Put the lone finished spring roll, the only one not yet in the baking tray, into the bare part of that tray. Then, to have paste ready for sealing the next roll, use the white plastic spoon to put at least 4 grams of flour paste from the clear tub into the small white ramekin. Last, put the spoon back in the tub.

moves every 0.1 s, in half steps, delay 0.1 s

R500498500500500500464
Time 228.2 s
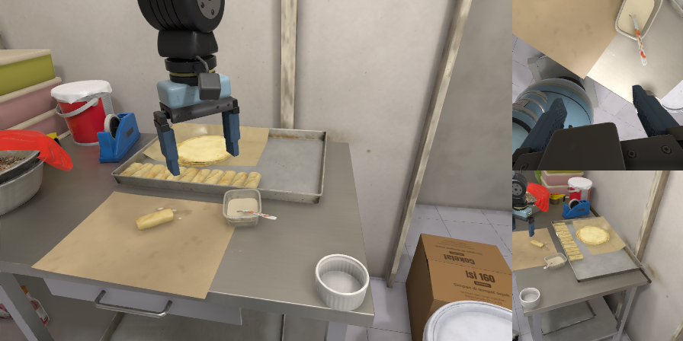C530 R477559361500600500583500556094e435436281

R498498501500504500500
R495502503500508500500
R486506508500516500500
R479512515500524500500
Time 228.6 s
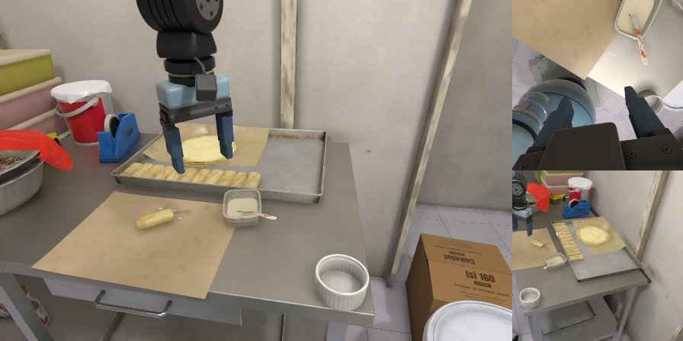C530 R476559362500600500586500550065e435436281

R472516519500532500500
R468518521500536500500
R467518522500538500500
R467518522500538500500
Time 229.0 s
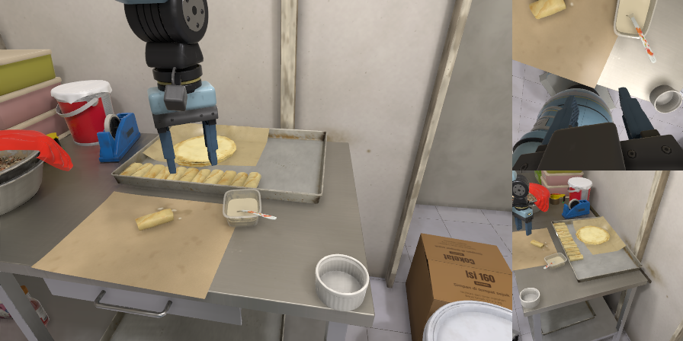C530 R469564366500600500596500527058e435436286

R468518521500538500500
R468520521501538502500
R468520524501538502500
R467518522500538500500
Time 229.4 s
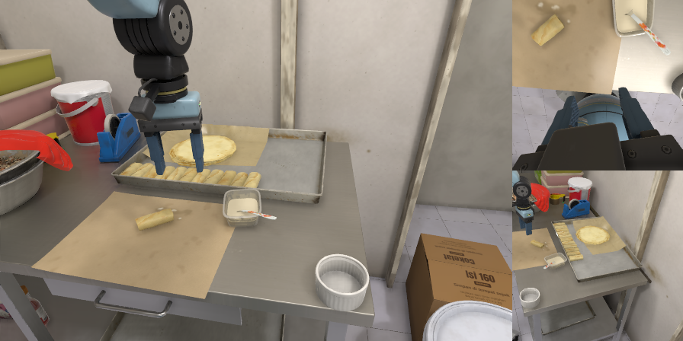C530 R462568371500600500600500500058e436437291

R467518522500538500500
R467518522502540499500
R468518524502540499500
R468520521500538500500
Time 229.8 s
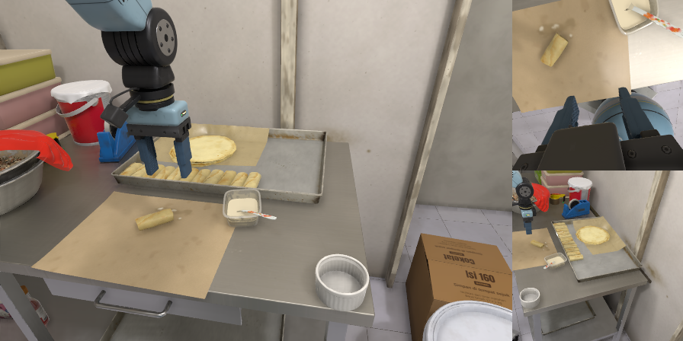C530 R455572376501600500596499471058e435438296

R468520521501538502500
R467518522501538502500
R468518524500538500500
R468518524500538500500
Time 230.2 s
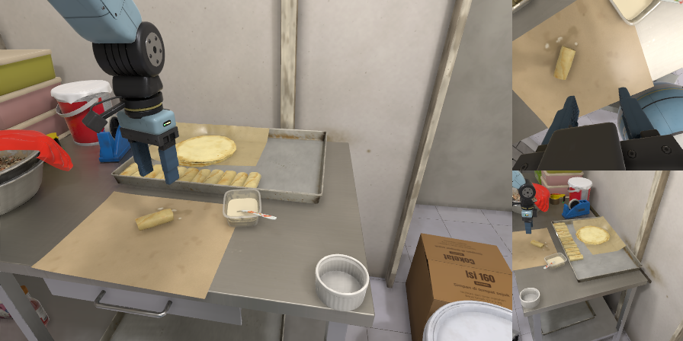C530 R448577381500600500584500446058e434440303

R467522522500538500500
R467528522500538500500
R463540524501538502500
R462554525501538502500
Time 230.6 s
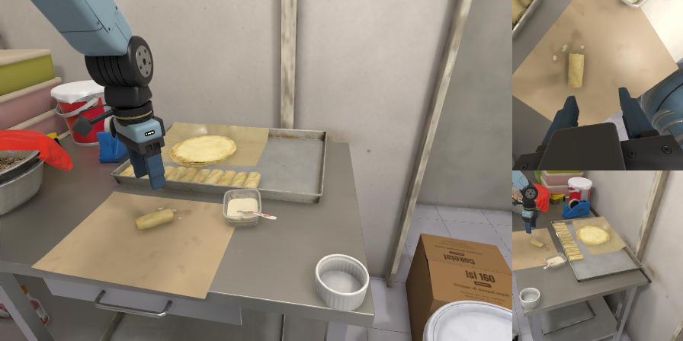C530 R442582385500600499568499427058e433442309

R462566525500536500500
R463574524502532499500e487534575
R470564520502524499500
R482544513500514500500
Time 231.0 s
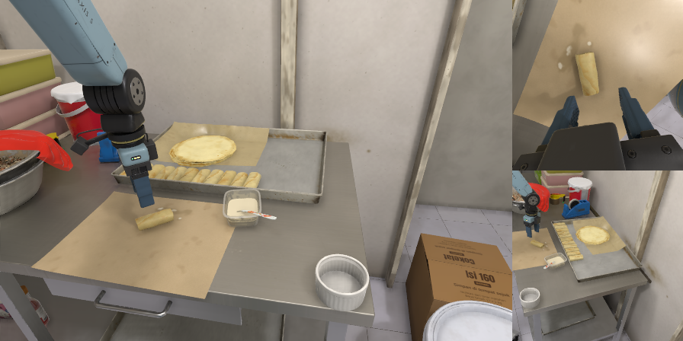C530 R434598391500600500546500411058e429449326

R491522505501506502500
R498508501
hold
R500496500500500500500
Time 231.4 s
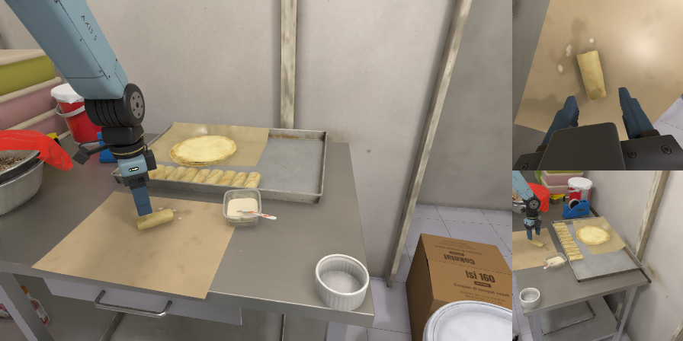C530 R432602392500600500544500410058e429451329

hold
R502498499
R504506502
R508516505
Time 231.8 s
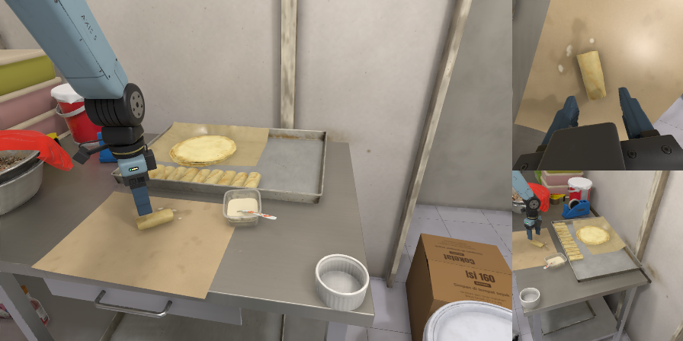C530 R433602392500600500544500410058e429451330

R511530510
R513540511
R510546508500502500500
R505542504
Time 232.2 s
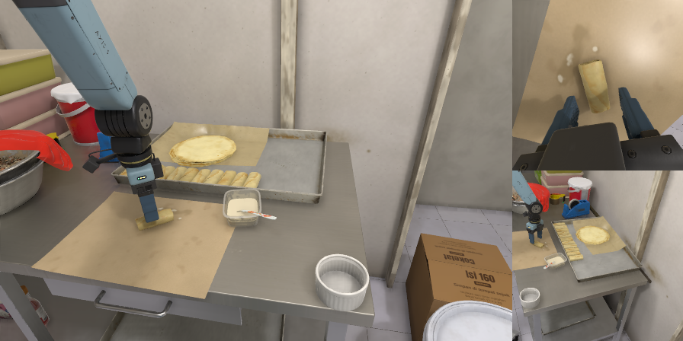C530 R435610394500600500543500410058e430456337

R501532502
R502520499
hold
R502500499
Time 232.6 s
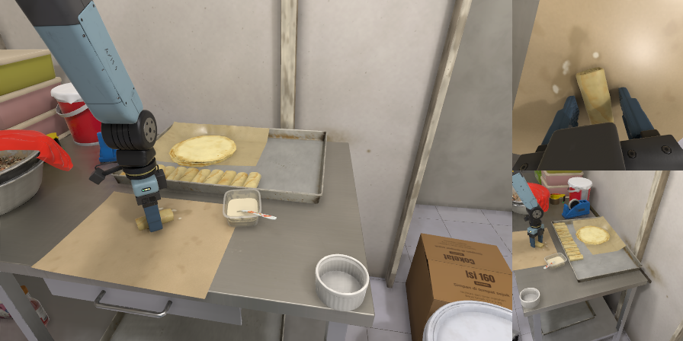C530 R435616394500600500543500410058e430459342

hold
hold
hold
hold
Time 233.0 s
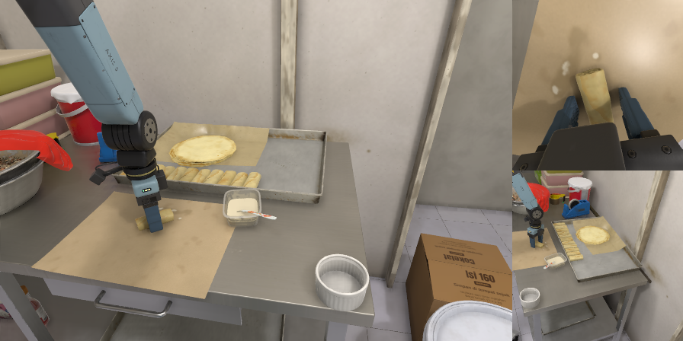C530 R435616394500600500543500410058e430459342

hold
R500496500
hold
R501496497
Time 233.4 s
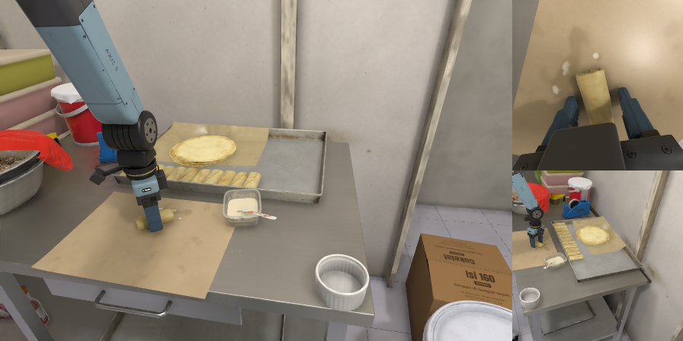C530 R435616394500600500543500410058e430459342

R501496497
hold
R500498500500500500472
hold
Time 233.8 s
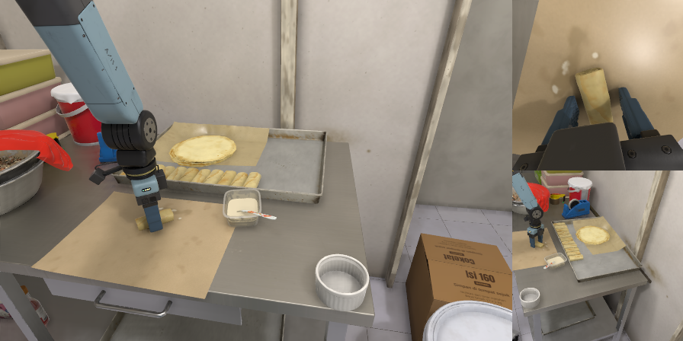C530 R435615394500600500543500410058e430459341

hold
hold
hold
hold
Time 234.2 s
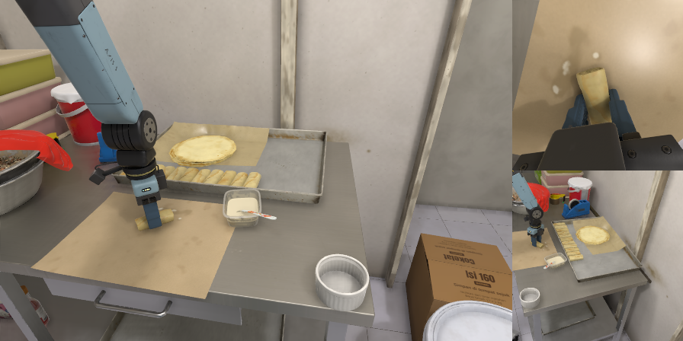C530 R435616394500600500543500410031e430459342

R502496499500500500497
hold
hold
R500492500
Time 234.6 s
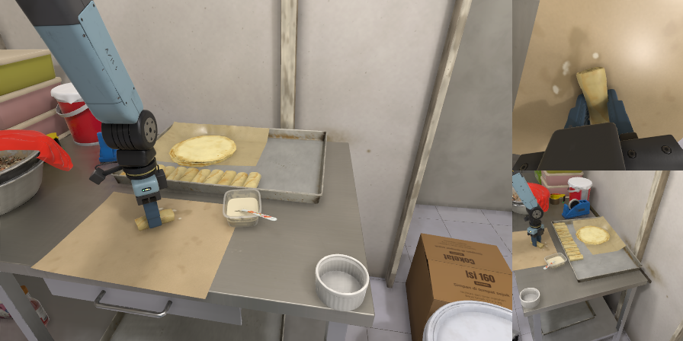C530 R435615394500600500543500410028e430459341

R500480500
R500458500
R500436500
R509420507500496500500
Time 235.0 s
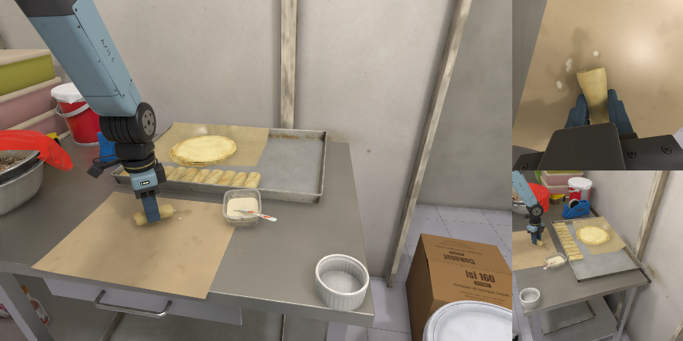C530 R435608394500600500543500410028e429455335

R524416516500492500500
R547432535500486500500
R569460552500480500500
R584484566500476500500e551522530
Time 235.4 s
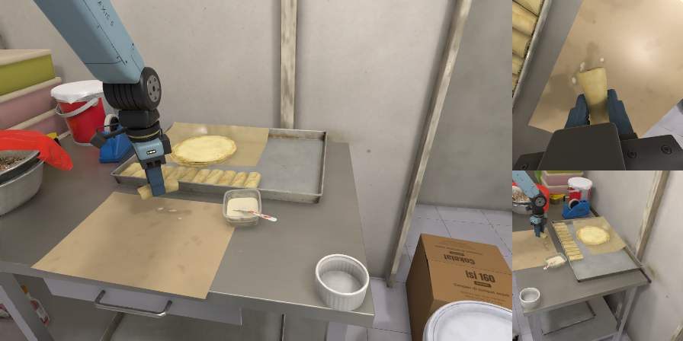C530 R444595401500600500551500414028e434451330

R588494568500474500500e556528539
R591496569500474500500
R589496570500474500500
R591496569500474500500
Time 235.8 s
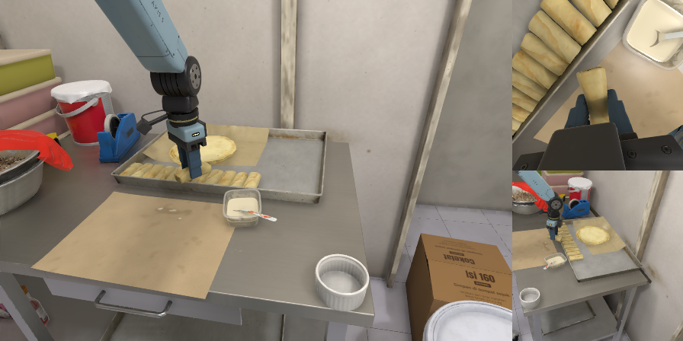C530 R463594416500600500567500425028e445458338

R588496568502474499500
R591498569502474499500
R591498569502474499500
R591498569500474500500
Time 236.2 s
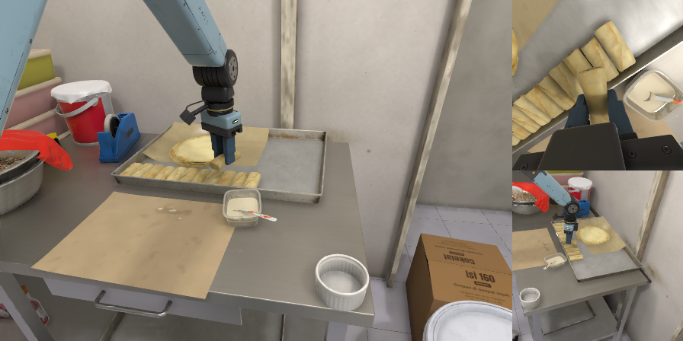C530 R481594431500600500580500440028e456467347

R588496568500474500500e561554536
R591496569502474499500
R591496569502474499500
R588498568502474499500
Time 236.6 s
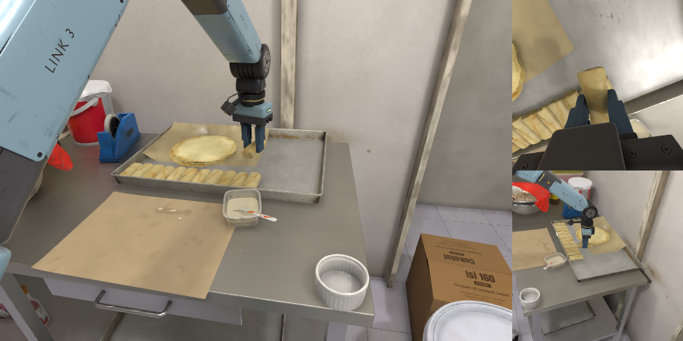C530 R500593446500600500590500456028e468480355

R588498568502474499500
R585502568500474500500
R583516564500476500500
R565542550502482499500
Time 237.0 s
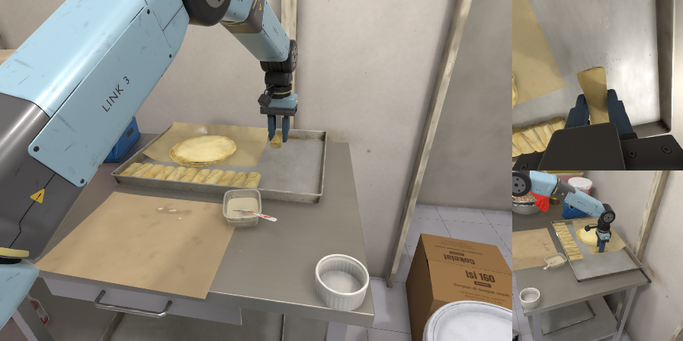C530 R518595460500600499596500474028e479498364

R538566528502488499500
R514574512
R505568504
R500550500
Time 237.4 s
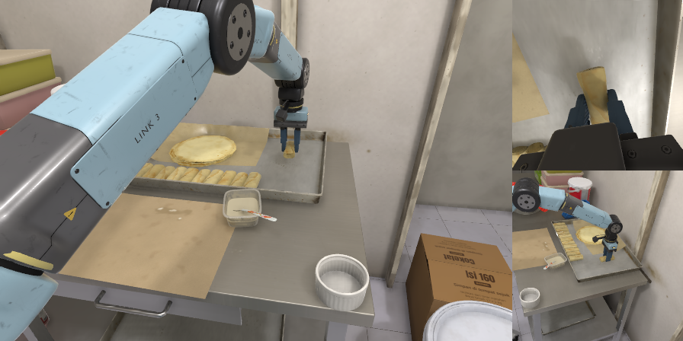C530 R523609464500600500598500479028e483511369

R499534498
R499516498
R502504499
hold
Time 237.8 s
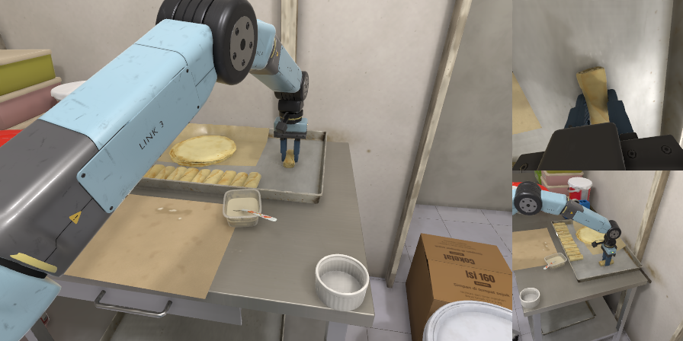C530 R523615464500600500598500479028e483513370

hold
R500498500500500500514
hold
hold
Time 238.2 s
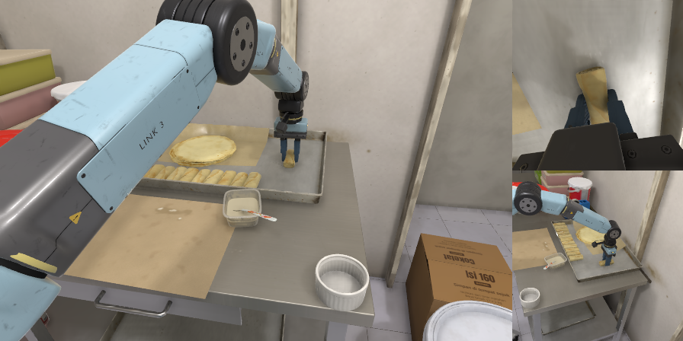C530 R523615464500600500598500479036e483513370

hold
hold
R501488497
R501476497
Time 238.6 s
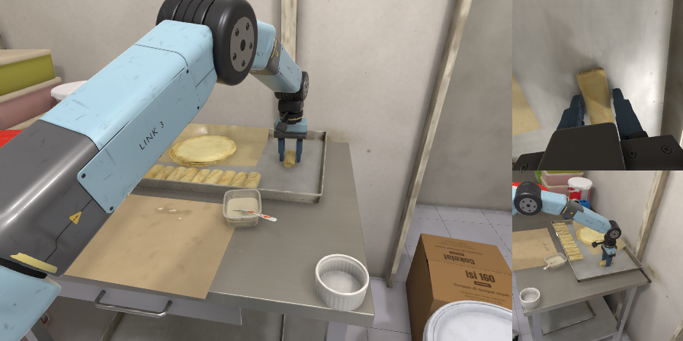C530 R523614464500600500598500479042e483513370

R500452500
R500432500
R502418487e502454476
R507416465500498500500
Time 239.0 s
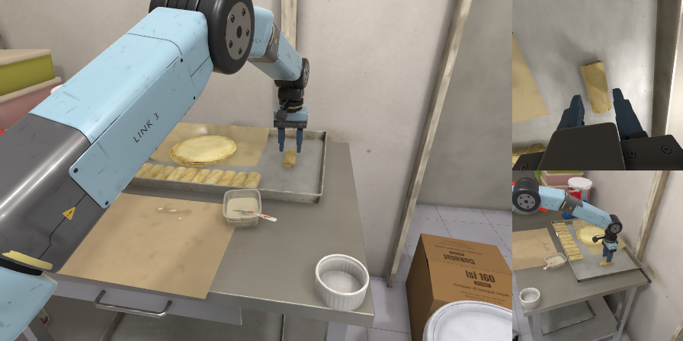C530 R523602464500600500598500479042e482506367

R513436436500496500500
R516466411500494500500
R519488393498494501500
R519494388498492501500
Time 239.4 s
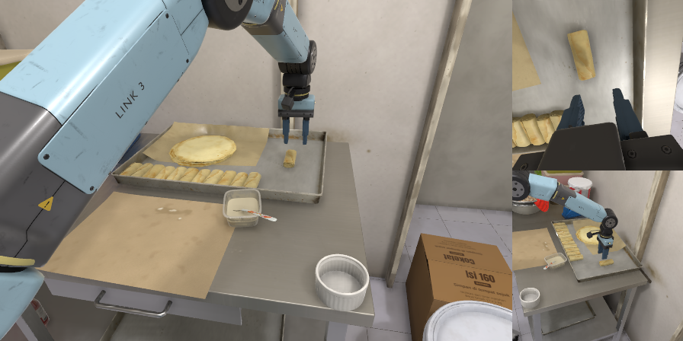C530 R526593447500600500598500482042e484489355

R519498388500492500500
R519498388500494500500
R519496388500494500500
R519496388498494501500
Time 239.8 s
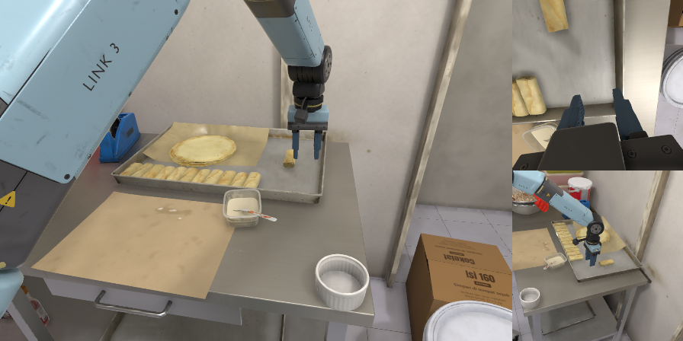C530 R531594423501600500599499488042e485476340

R521498387498494501500
R521498387498492501500e513460432
R519498388500492500500
R519498388500494500500
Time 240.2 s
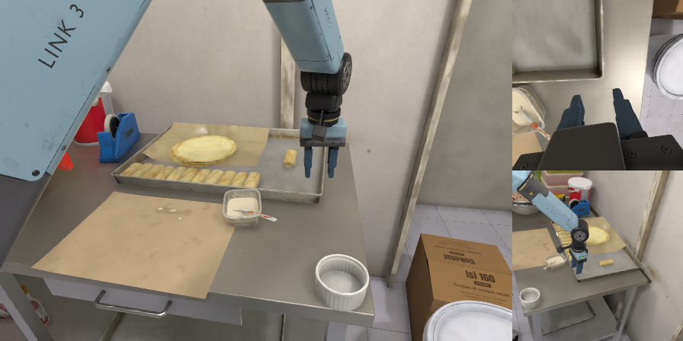C530 R535594400500600500600500493042e487466326

R520498390500494500500
R522498389498494501500
R519498388498494501500
R519498388498492501500
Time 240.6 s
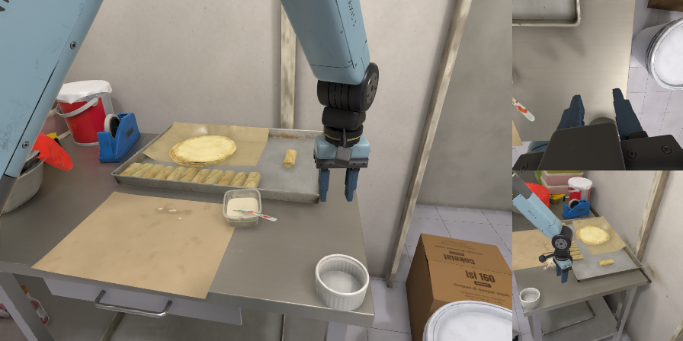C530 R539594379500600500600500497042e487461316

R519496388500492500500
R519498388500494500500
R517508396500496500500
R518522410498496501500e516496457
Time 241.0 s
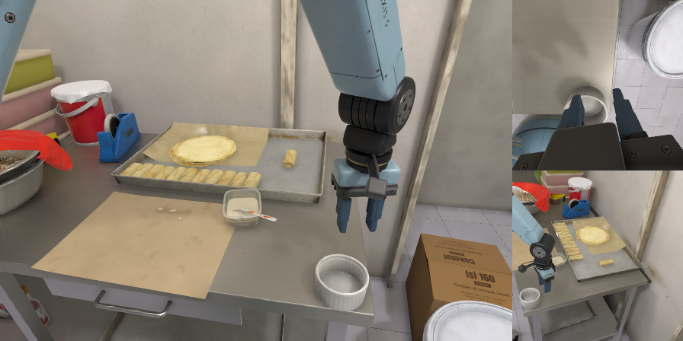C530 R543594353500600500600500502042e487455301

R512528434498496501500
R507528461
R503518482
hold
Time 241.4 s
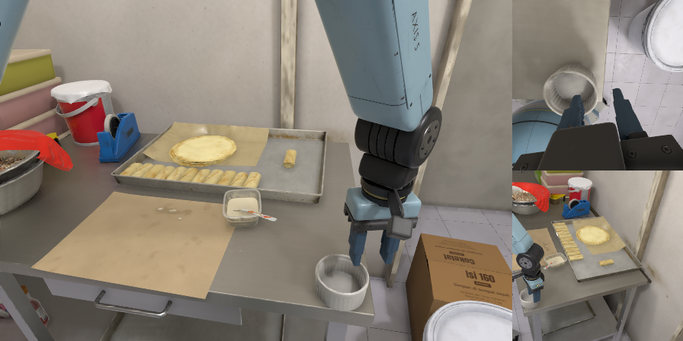C530 R545600344500600500600500504042e491456297

hold
hold
R500500500500500500486
R497508499
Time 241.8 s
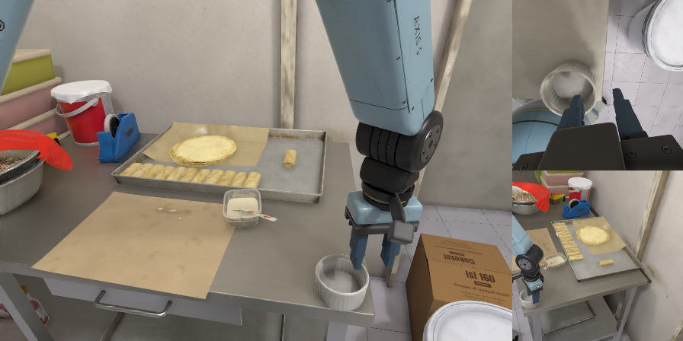C530 R545600344500600500600500504042e491456297

R495520499
R495534499
R496544498
R499540498
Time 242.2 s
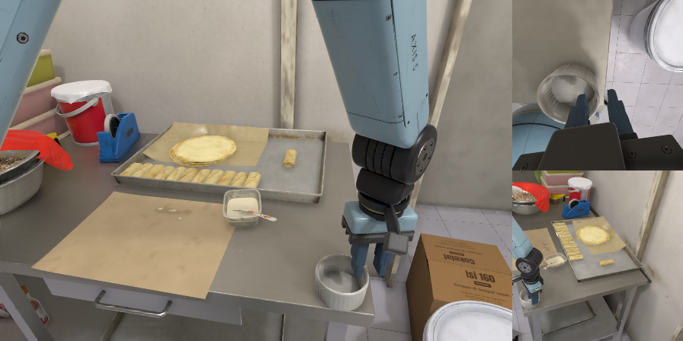C530 R544607343500600500600500504028e494459300

R500528500
R500514500
hold
hold
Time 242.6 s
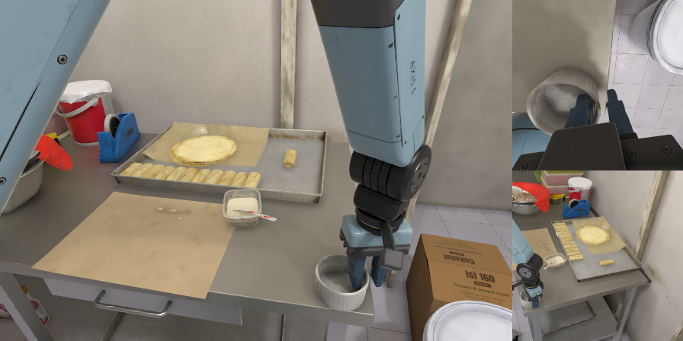C530 R544611343500600500600500504028e497461302

hold
R500498500500500500472
hold
hold
hold
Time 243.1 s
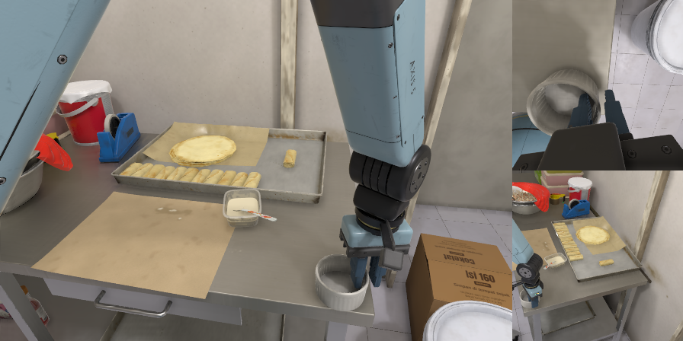C530 R544611343500600500600500504017e497461302

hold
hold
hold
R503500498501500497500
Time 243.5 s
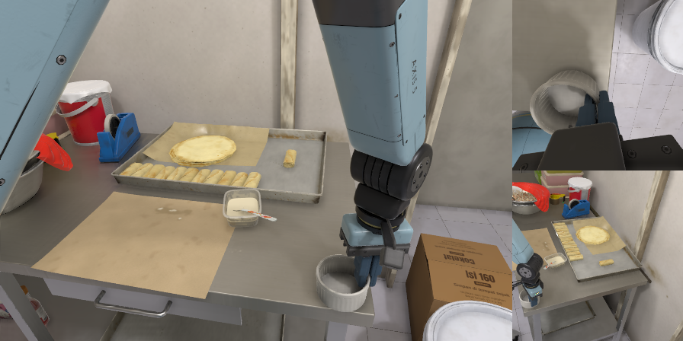C530 R544611343498600500600502504007e497461301

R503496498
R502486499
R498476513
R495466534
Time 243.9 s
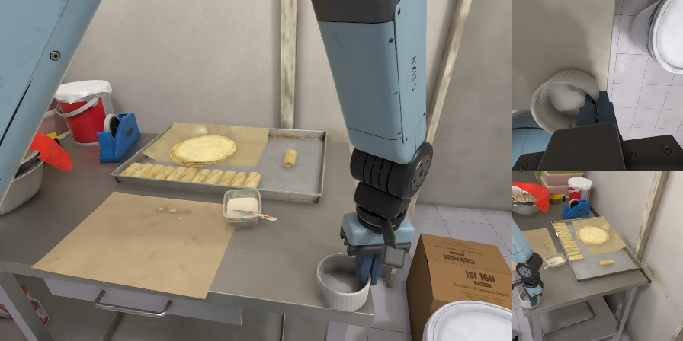C530 R544609344500600500600500504007e495460301

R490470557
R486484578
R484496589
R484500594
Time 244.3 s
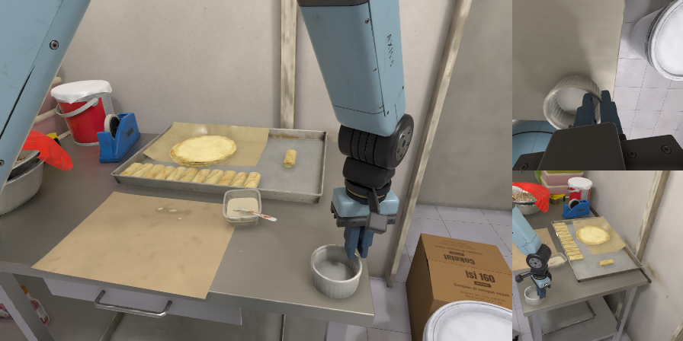C530 R541605359500600500600500504012e492461308

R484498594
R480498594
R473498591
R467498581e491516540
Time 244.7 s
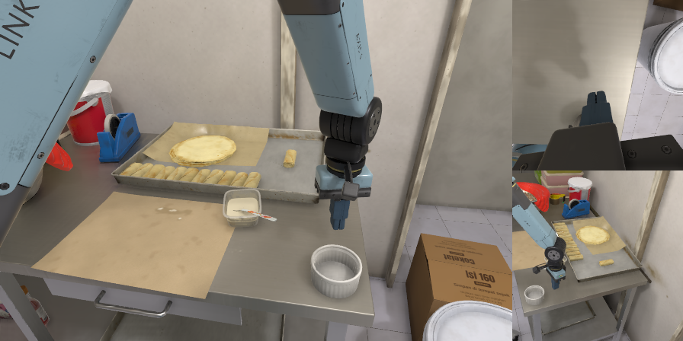C530 R537605379500600500600500504000e491465319

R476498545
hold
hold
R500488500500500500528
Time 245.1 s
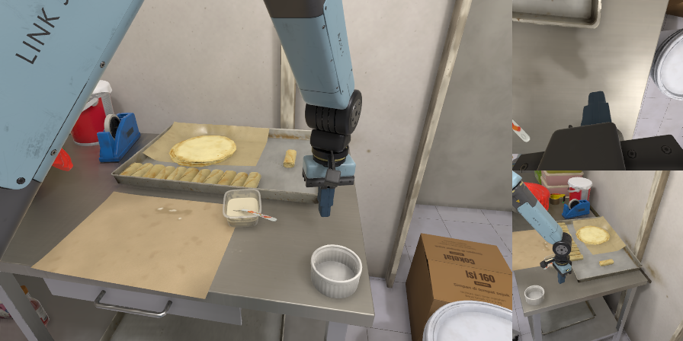C530 R534605384500600500600500504000e490466322

R501476497
R507470477
R514472454
R520482432
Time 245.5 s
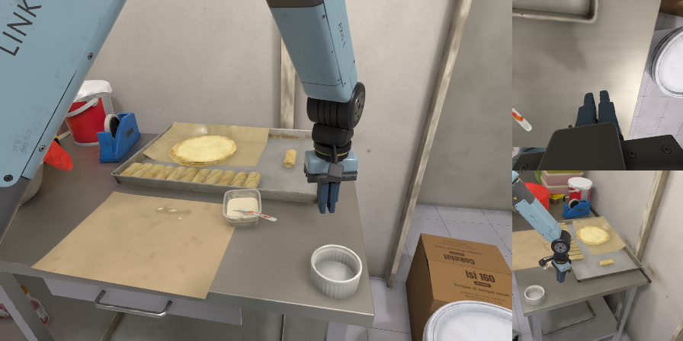C530 R535600380500600500600500504017e488462318

R523492418
R525500410
R526502412
R523502418
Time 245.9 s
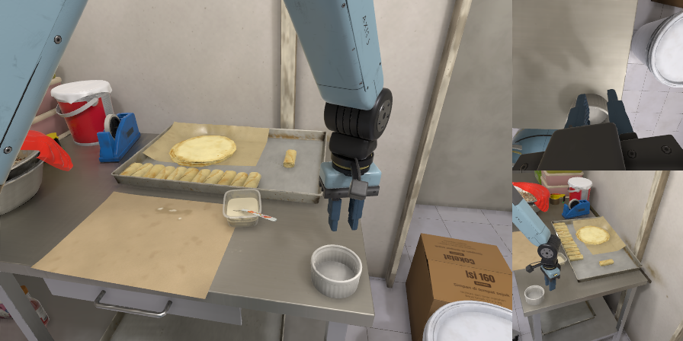C530 R540600362500600500600500504028e489459308

R521502427
R515500444
R510498466
R503498486500500500500
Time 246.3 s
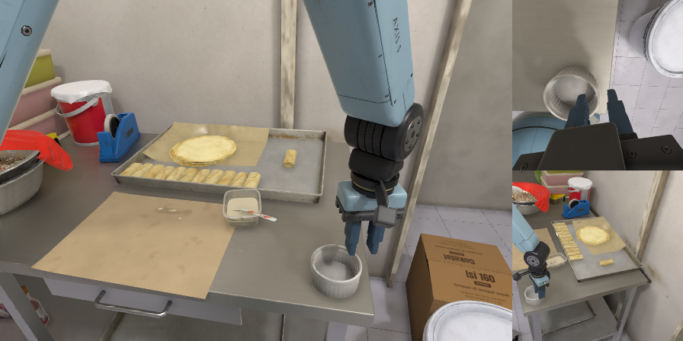C530 R543601351500600500600500504028e490457302

hold
R502498499
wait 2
R497508499
R496520498
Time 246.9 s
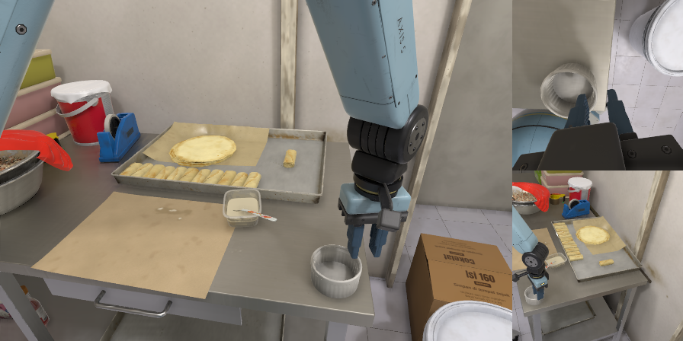C530 R544601350500600500600500504028e491457302

R496536498
R498544497
R499540498
R499528498
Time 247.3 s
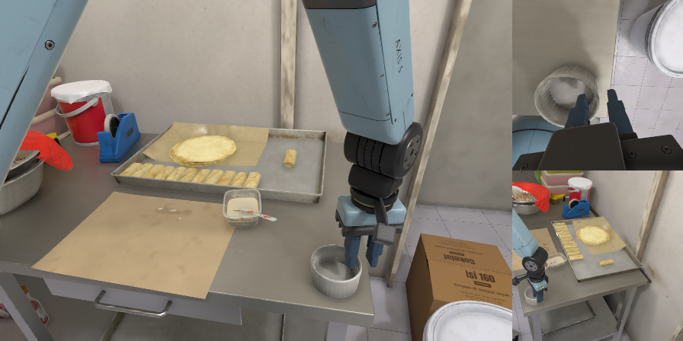C530 R543609349500600500600500504028e495461305

R498512501
hold
R500498500
hold
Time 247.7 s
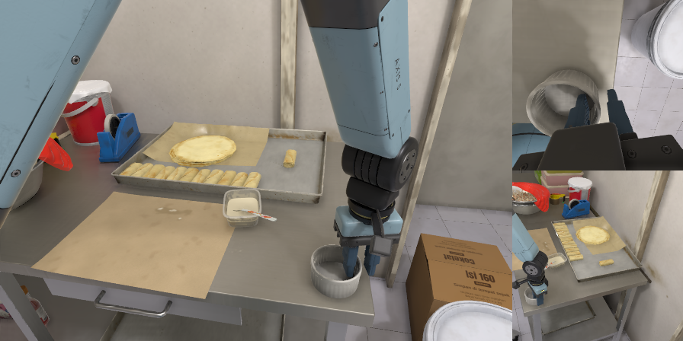C530 R543612350500600500600500504028e496462306

hold
R499498498500500500472
hold
hold
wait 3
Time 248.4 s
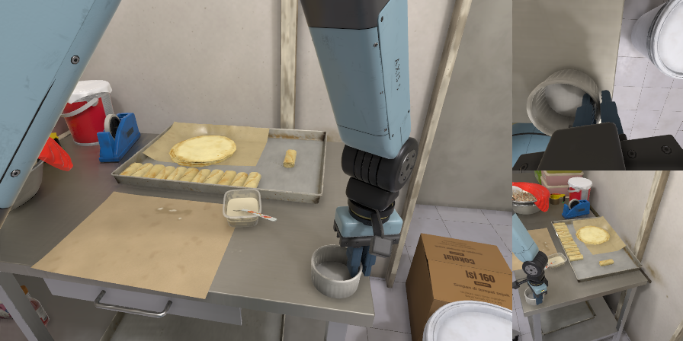C530 R543612349500600500600500504010e496462306

R502500499
hold
hold
hold
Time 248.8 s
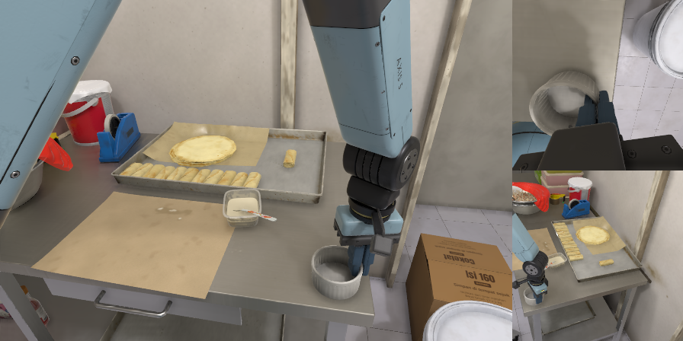C530 R543611350498600500600502504007e496462306

R503496501
R503486501
R498476513
R491468536e485490502
